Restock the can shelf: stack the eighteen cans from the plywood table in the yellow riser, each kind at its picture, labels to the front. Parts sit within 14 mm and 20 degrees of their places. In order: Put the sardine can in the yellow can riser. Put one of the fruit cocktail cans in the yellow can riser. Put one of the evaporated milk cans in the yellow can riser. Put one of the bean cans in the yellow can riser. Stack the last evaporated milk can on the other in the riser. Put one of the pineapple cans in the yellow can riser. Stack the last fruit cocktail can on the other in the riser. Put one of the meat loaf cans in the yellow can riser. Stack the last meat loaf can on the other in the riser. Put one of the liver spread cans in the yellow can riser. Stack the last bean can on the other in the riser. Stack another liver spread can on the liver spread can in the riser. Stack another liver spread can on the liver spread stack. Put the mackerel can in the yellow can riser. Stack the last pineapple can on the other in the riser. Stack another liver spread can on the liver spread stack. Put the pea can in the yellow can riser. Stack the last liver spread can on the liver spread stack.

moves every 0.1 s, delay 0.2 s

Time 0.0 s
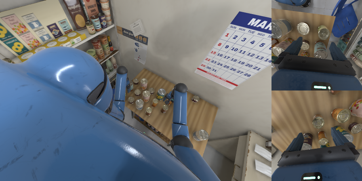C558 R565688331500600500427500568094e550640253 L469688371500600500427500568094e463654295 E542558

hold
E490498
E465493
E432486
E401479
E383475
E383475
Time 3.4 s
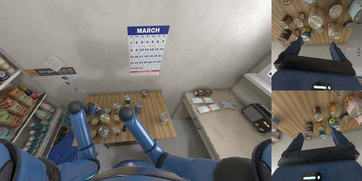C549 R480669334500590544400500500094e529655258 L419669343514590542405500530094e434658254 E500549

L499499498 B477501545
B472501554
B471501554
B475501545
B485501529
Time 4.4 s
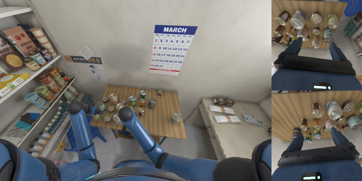C549 R480669334500590544400500500094e529655259 L419669344514590542405500530094e434658255 E500549

hold
hold
hold
hold
hold
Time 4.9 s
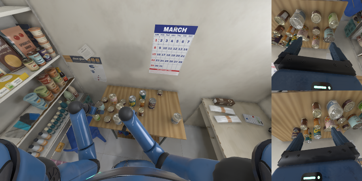C549 R480669334500590544400500500094e529655260 L419669344514590542405500530094e435658256 E500549

R506502504501500500500 L501502504501500500500
R514504508502499500500 L502503507502499500500
R526508514504499500500 L504506514503498499500
R536511521506499500500 L507509522505497499500
R541512525507498500500 L509512529506497499500
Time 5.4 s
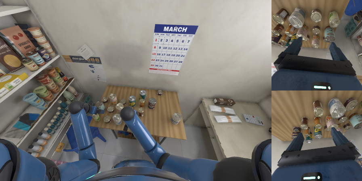C549 R482670335500590544400500500094e531656257 L420670344513590543405500530094e434658254 E500549

R543513527507498500500 L509513533507497498500
R542514527507498500500 L508513534508496498500
R542514526507498500500 L509514534508496498500
R542513525507499500500 L509514533508496498500
R542512525507499500500 L508513532508496499500
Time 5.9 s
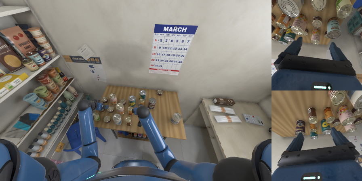C549 R502676347498584554400500496094e540658251 L423676359513584552403500525094e434657257 E500549

R543513526507498500500 L508512531507496499500
R541513526507498501500 L508511528506497499500
R537511523506499501500 L506509523506497499500
R531509519505499500500 L504507518505498499500
R521506513504499500500 L503505512503499500500
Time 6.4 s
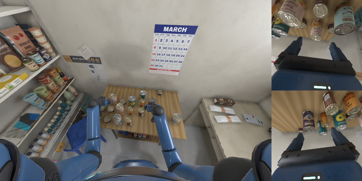C549 R528684363495576565400500492094e545658248 L429684378511576564402500517094e435656263 E500549

R512503507 L502502507502499500500
R506501503
L500500500
hold
hold
